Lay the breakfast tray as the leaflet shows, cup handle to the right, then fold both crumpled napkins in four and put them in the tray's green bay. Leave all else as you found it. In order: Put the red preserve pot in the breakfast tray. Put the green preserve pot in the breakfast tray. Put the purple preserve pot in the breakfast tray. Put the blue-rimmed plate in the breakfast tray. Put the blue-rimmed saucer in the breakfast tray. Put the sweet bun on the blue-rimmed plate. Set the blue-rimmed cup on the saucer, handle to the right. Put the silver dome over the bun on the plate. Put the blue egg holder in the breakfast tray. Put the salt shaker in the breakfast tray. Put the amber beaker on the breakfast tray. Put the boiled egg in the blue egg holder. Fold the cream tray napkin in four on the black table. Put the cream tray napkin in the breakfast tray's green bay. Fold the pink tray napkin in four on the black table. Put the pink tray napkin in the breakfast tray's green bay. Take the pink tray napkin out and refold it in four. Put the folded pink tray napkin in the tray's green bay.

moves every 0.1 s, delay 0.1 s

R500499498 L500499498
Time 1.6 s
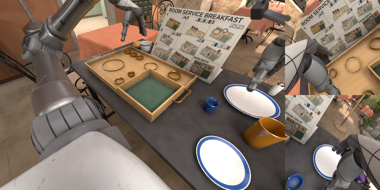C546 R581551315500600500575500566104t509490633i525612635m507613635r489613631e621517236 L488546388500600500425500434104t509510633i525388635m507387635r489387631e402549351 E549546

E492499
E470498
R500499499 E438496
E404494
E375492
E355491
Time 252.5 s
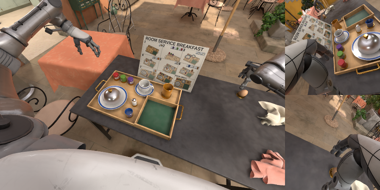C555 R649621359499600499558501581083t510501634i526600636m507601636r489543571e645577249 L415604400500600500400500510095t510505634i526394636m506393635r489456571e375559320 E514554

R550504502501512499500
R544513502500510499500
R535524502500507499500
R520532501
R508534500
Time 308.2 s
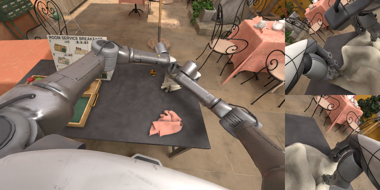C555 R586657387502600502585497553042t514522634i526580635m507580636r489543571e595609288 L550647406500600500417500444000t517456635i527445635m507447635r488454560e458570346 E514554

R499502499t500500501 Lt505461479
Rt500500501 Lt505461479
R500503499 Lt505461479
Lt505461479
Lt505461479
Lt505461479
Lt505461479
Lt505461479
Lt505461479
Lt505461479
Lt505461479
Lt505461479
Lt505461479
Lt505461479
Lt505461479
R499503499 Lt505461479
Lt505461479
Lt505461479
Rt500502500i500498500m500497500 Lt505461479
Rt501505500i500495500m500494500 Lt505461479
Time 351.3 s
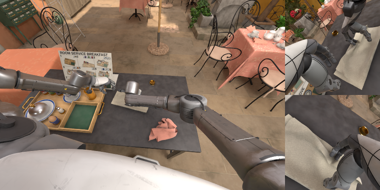C555 R484684364493597475527526593059t512513634i526588635m507589635r489543571e552603303 L437661371507600505420509441043t514479634i525420635m507420635r489456571e364559307 E514554

R515499494
R514499494
R515499494
R514499494
R515499495
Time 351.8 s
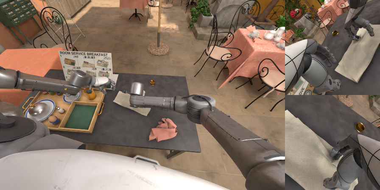C555 R492684361493597475527526593059t512513634i526588635m507589635r489543571e561604302 L437661371507600505420509441043t514479634i525420635m507420635r489456571e364559307 E514554

R515499495
R515499495e513498501
R515499495
R515499496
R515499496
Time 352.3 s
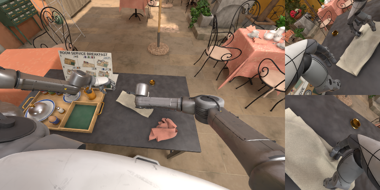C555 R499684359493597475527526593059t512513634i526588635m507589635r489543571e569604301 L437661371507600505420509441043t514479634i525420635m507420635r489456571e364559307 E514554

R514499496
R515499497
R515499497
R516499498
R515499498
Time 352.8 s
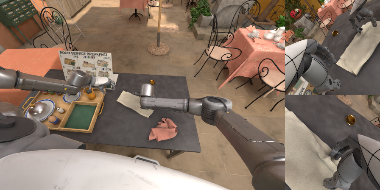C555 R506684358493597475527526593059t512513634i526588635m507589635r489543571e576604300 L437661371507600505420509440043t514479634i525420635m507420635r489456571e364559307 E514554

R515499497
R515497497e511496500
R513495497e511494501
R512491498
R510489498
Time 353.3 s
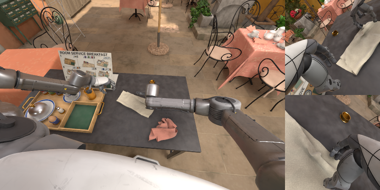C555 R512682358493597475527526593059t512513634i526588635m507589635r489543571e583603299 L437660371507600505420509441043t514479634i525420635m507420635r489456571e364559307 E514554

R508490498
R505493498
hold
R501498499
hold
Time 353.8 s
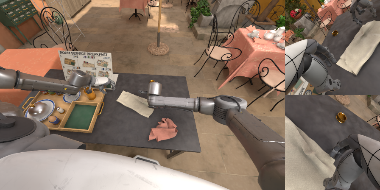C555 R515680357493596475527526593059t512513634i526588635m507589635r489543571e585601299 L437660371507600505420509440043t514479634i525420635m507420635r489456571e364559307 E514554

hold
R500499499 L504500500499499500500
R499499499 L508502501498499501500
R498499499 L513504503497498503500
R497499499 L517506505497497505500
R496499499 L522508507495496506500
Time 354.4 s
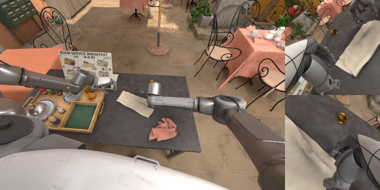C555 R514680357493596475527526593059t512513634i526588635m507589635r489543571e585601300 L441663373504600501422504438043t514479634i525420635m507420635r489456571e369557314 E514554

R496499499 L525509508494496507500
R495499499501500500500 L526509509494496508500
R495500499 L526509509494495508500
R495501499 L526509508494495508500
R496502499 L525510508494495508500
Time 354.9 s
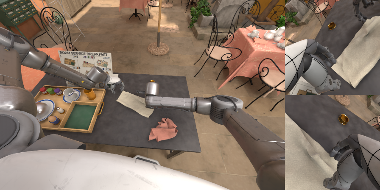C555 R511680358493597475527526593059t512513634i526588635m507589635r489543571e582602300 L453668377492599490428487432043t514479634i525420635m507420635r489456571e390550333 E514554

R498503499 L524511508494495508500
R499504498 L523513508494495508500
R500504498 L519517506
R500505499 L514521504499499503500
R500504499 L507522500500500501500
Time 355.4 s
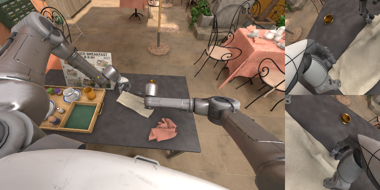C555 R509683358493597475527526593059t512513634i526588635m507589635r489543571e580603299 L463678381482597481434474429043t514479634i525420635m507420635r489456571e411550344 E514554

R499503498 L504520499
R500502498 L502514499
R501501499 L502509499
R502500499 L501504499
hold
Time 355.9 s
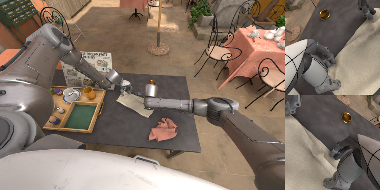C555 R510684358493597475527526593059t512513634i526588635m507589635r489543571e580604299 L464684381482597481434474430043t514479634i525420635m507420635r489456571e414557344 E514554

hold
hold
hold
R501500499 L501499499
R501502499 L501500499
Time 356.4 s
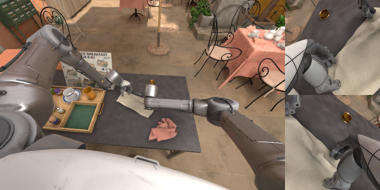C555 R510684358493597475527526593059t512513634i526588635m507589635r489543571e580604299 L464684381483597481434474429043t514479634i525420635m507420635r489456571e413557344 E514554

R501502499 L501501499
R500502499 L500501499
hold
hold
R501500498 L501499498
Ri500501501
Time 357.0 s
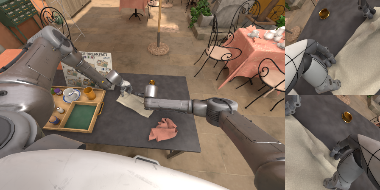C555 R510685358493597476527525593058t512513634i525588635m507588635r489543571e579605299 L464685381483597481434474429043t514479634i525420635m507420635r489456571e413558344 E514554

hold
Ri500502501
Ri501502500
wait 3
L500500499
L498500500
Ri500503500 L496499501
L495499501
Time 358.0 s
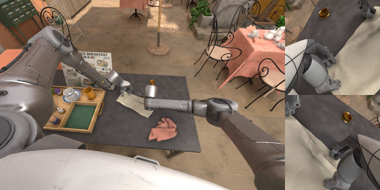C555 R510685358493597476527525593059t512513634i526588635m507588635r489543571e579605299 L463685382483597481434474430043t514479634i525420635m507420635r489456571e413558344 E514554

L495499501
L495499501
L495499501
L495500501
L495499501
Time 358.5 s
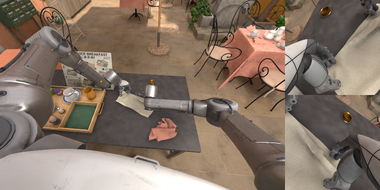C555 R510685358493597476527525593059t512513634i525588635m507588635r489543571e579605299 L460685383483597481434474429043t514479634i525420635m507420635r489456571e411558343 E514554

L495499501
L495499501i500499501
L496499501
Ri501503500 L496499501
L497500501
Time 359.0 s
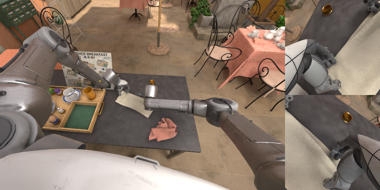C555 R510685358493597476527525593059t512513634i526589635m507588635r489543571e579605299 L458685384483597481434474430043t514479634i526419636m507420635r489456571e410558343 E514554

hold
hold
hold
Ri500502500 L498500499
L496500500
L496500501i500499499
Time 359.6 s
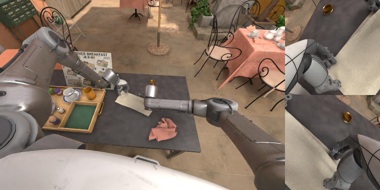C555 R510685358493597476527525593059t512513634i526589635m507588635r489543571e579605299 L457685384483597481434475430043t514479634i526420636m507420635r489456571e409559343 E514554

L496500501
L496499501
L496499501
hold
Ri500502501
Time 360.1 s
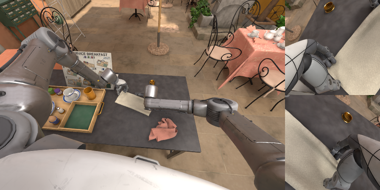C555 R510685358493597476527525593059t512513634i526589636m507588635r489543571e579605299 L455685385483597481434474429044t514479634i526419635m507420635r489456571e409559342 E514554

Li500500501
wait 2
R501499499
R501497499
R502493499499500500500i499501499
R502489497e502492505
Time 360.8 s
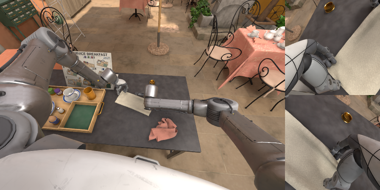C555 R510684358493597475527526593060t512513634i526590636m507588635r489543571e580604299 L455685385483597481434475429043t514479634i526420636m507420635r489456571e409558342 E514554

R502490492499500500500i500499499
R502493488i501499500
R503496486 Li499499500
R503498486
R502501486
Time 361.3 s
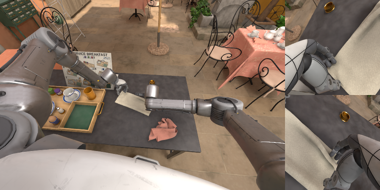C555 R511681352493596475527526593059t512513634i526589635m507589635r489543571e584603298 L455685385483597481434474429043t514479634i525420635m507420635r489456571e409559342 E514554

R502503487
R502506490
R501508493 Li501499500
R500508496
R500506497
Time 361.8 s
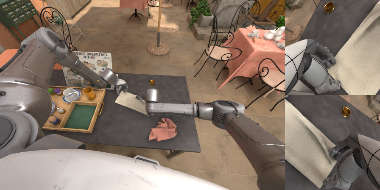C555 R511685348493596474527527593059t512513634i526589635m507589635r489543571e584606296 L455685385483597481434474429043t514479634i526420635m507420635r489456571e409559342 E514554

hold
hold
hold
R502501500i499500500
R502501502
R503500504
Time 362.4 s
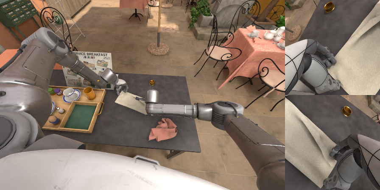C555 R511685349493597475527526593058t512513634i525587635m507588635r489543571e584606296 L455685385483597481434474429043t514479634i526420635m507420635r489456571e409559342 E514554

R503500504
R503500504
R502500503i500502501
Ri501503501m500501501
R501500500
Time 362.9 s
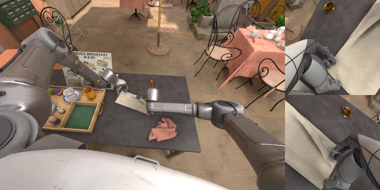C555 R512685351493596475527526593058t512513634i525587636m507588636r489543571e584606296 L455685385483597481434474429043t514479634i526420635m507420635r489456571e409559342 E514554

Ri501504500m500501500
hold
Ri500504500
Ri500505500
R501500499
R501497499 Li500499501
R501493499
R501486499e502491506
